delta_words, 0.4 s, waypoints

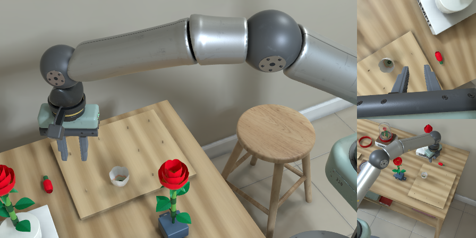R -211 717 636, -5 100 -4, -100 -5 -4, 30. Base. Camera 849, 1 69 72, 100 -1 0

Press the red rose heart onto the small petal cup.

R left 70 down 85 near 11 tipaway 13 ccw 21 tipleft 5 B500500500
